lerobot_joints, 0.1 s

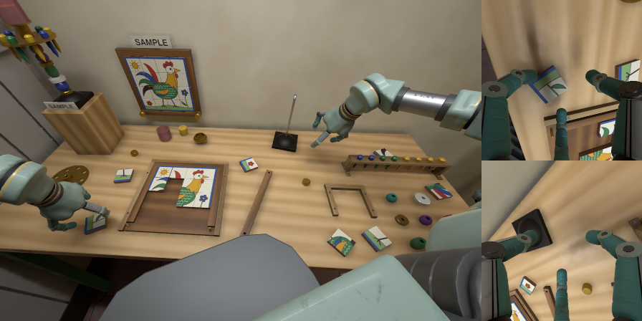R joints 104 78 -113 100 -118 68 8, 506 -501 108, 41 -1 -91, -91 3 -41, 77, tips 0 -46 147, 40 23 147, -40 23 147. L joints 78 55 -87 111 -141 93 34, 518 286 54, 27 2 -96, 96 6 28, 77, tips 0 46 147, 41 -24 147, -40 -24 147. Torso joints 295. Base. Head -21 47. Camera 99 -30 569, 63 -24 -73, -36 -93 0
{"right_j1.pos": 104.3, "right_j2.pos": 78.4, "right_j3.pos": -113.4, "right_j4.pos": 100.3, "right_j5.pos": -118.4, "right_j6.pos": 68.2, "right_j7.pos": 8.2, "right_grip.pos": 54, "right_thumb_x.pos": 0.0, "right_thumb_y.pos": -46.2, "right_thumb_z.pos": 146.6, "right_index_x.pos": 40.3, "right_index_y.pos": 23.2, "right_index_z.pos": 146.7, "right_middle_x.pos": -40.2, "right_middle_y.pos": 23.4, "right_middle_z.pos": 146.6, "left_j1.pos": 77.6, "left_j2.pos": 54.6, "left_j3.pos": -87.5, "left_j4.pos": 110.6, "left_j5.pos": -141.2, "left_j6.pos": 92.5, "left_j7.pos": 34.1, "left_grip.pos": 54, "left_thumb_x.pos": 0.0, "left_thumb_y.pos": 46.4, "left_thumb_z.pos": 146.8, "left_index_x.pos": 40.6, "left_index_y.pos": -23.6, "left_index_z.pos": 146.7, "left_middle_x.pos": -39.8, "left_middle_y.pos": -23.6, "left_middle_z.pos": 146.5, "t1.pos": 294.7, "forward.pos": 0.0, "left.pos": 0.0, "turn_left.pos": 0.0, "pan.pos": -21.1, "tilt.pos": 47.0}

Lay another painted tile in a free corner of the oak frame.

{"right_j1.pos": 103.6, "right_j2.pos": 83.3, "right_j3.pos": -112.9, "right_j4.pos": 90.4, "right_j5.pos": -110.8, "right_j6.pos": 66.5, "right_j7.pos": -8.2, "right_grip.pos": 54, "right_thumb_x.pos": 0.0, "right_thumb_y.pos": -46.1, "right_thumb_z.pos": 146.8, "right_index_x.pos": 40.4, "right_index_y.pos": 23.6, "right_index_z.pos": 146.2, "right_middle_x.pos": -40.5, "right_middle_y.pos": 23.5, "right_middle_z.pos": 146.7, "left_j1.pos": 77.6, "left_j2.pos": 54.5, "left_j3.pos": -87.5, "left_j4.pos": 110.6, "left_j5.pos": -141.2, "left_j6.pos": 92.6, "left_j7.pos": 34.1, "left_grip.pos": 54, "left_thumb_x.pos": 0.0, "left_thumb_y.pos": 46.2, "left_thumb_z.pos": 147.0, "left_index_x.pos": 41.1, "left_index_y.pos": -24.1, "left_index_z.pos": 146.5, "left_middle_x.pos": -39.1, "left_middle_y.pos": -23.4, "left_middle_z.pos": 147.3, "t1.pos": 294.5, "forward.pos": 0.0, "left.pos": 0.1, "turn_left.pos": 0.0, "pan.pos": -21.0, "tilt.pos": 47.0}
